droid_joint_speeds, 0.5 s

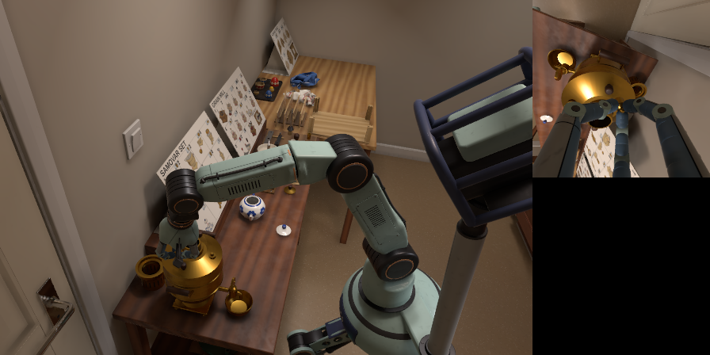R joints -2 14 78 -14 69 38, 541 -37 275, 14 -21 -97, 83 -50 23, 6, tips 0 -13 143, 9 6 143, -8 6 143. Torso joints 144. Base. Camera 474 652 1039, -17 -78 -61, -98 17 6

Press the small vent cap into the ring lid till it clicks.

[0.11, -0.48, 0.77, -0.03, -0.40, -0.28, 0.89, 0.000, 0.000, 0.000, 0.000, -0.002, -0.002, -0.002, -0.003, -0.001, 0.000, 0.000, 0.000, 0.000]
